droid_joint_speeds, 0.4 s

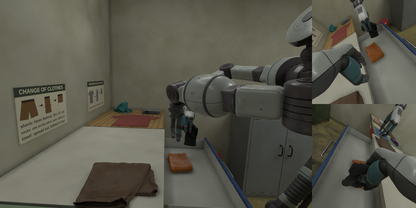R joints -51 113 49 108 123 -37 -58, 605 -301 920, 1 0 -100, 26 97 0, 6, tips 26 39 154, 29 67 156, 5 64 155. L joints 102 39 -85 96 -82 62 150, 709 43 994, -1 11 -99, -12 99 11, 36, tips 21 -30 153, 30 -86 155, 6 -87 154. Torso joints 490. Base. Camera 769 880 1291, 6 -98 -16, -100 -6 2

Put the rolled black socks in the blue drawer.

[-0.04, 0.03, -0.24, 0.14, 0.08, 0.12, -0.42, 1.00, 0.000, 0.000, 0.000, 0.000, 0.000, 0.000, 0.000, 0.000, 0.000, 0.00, 0.00, 0.00, 0.01, 0.00, 0.00, 0.00, 0.69, 0.000, 0.000, 0.000, 0.000, 0.000, 0.000, 0.000, 0.000, 0.000, 0.001, 0.000, 0.000, 0.000]
